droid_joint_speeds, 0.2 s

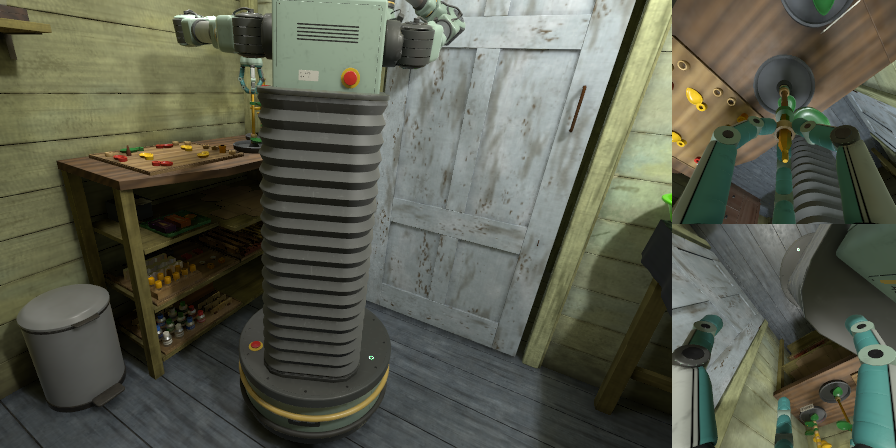R joints 103 27 -49 140 -98 138 162, 239 -138 1171, 0 0 -100, 0 100 0, 142, tips 0 -82 147, 71 41 147, -71 41 147. L joints 96 55 -84 90 -131 125 -46, 519 366 1049, 0 0 -100, 79 -61 0, 21, tips 0 19 146, 16 -9 146, -16 -9 146. Torso joints 385. Base. Camera -997 -95 1117, 92 5 -39, 8 -100 6

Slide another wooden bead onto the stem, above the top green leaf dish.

[0.00, 0.00, 0.00, 0.00, 0.00, 0.00, 0.00, 0.00, 0.000, 0.000, 0.000, 0.000, 0.000, 0.000, 0.000, 0.000, 0.000, -0.18, 0.02, 0.04, 0.03, 0.00, -0.17, 0.10, 0.96, 0.000, 0.000, 0.000, 0.000, 0.000, 0.000, 0.000, 0.000, 0.000, 0.000, 0.000, 0.000, 0.00]
